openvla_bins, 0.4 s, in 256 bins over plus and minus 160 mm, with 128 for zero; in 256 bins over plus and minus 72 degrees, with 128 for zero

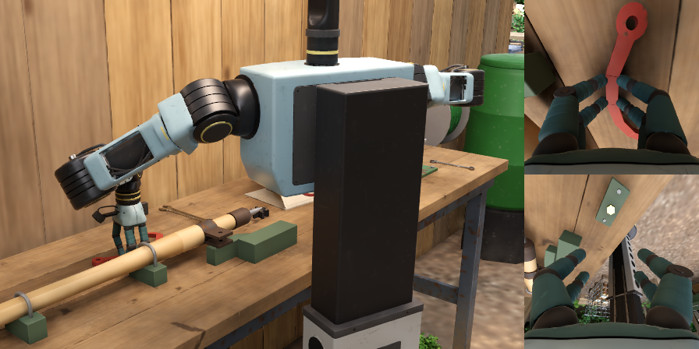R 200 -9 1718, -6 100 -4, 99 5 -16, 68, tips 19 -42 131, 19 42 131, -19 42 131, -19 -42 131. L -322 193 1623, 0 96 29, -61 -23 76, 10, tips 19 14 129, 19 -13 131, -19 -12 131, -19 14 130. Base. Camera 681, 0 -96 -30

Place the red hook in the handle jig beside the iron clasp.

128 128 128 128 128 128 155 128 128 128 128 128 128 128 128 128 128 128 128 132 111 125 128 128 128 0 128 128 128 128 128 128 128 128 128 128 128 128 128 128 128
